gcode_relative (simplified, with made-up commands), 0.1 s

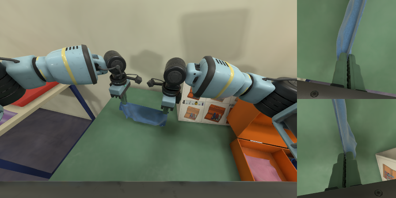R 447 -80 182, 2 3 -100, 97 -23 1, 2. L 508 126 183, -1 -1 -100, -97 25 0, 2. Base. Head 0 44. Camera 147 0 551, 72 0 -70, 0 -100 0

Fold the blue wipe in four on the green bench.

T1 G91 G1 X0.0 Y0.0 Z0.0 A0.0 B0.0 C0.0 S2.5
T2 G91 G1 X-0.6 Y-1.8 Z-0.1 A0.0 B0.0 C0.0 S1.2
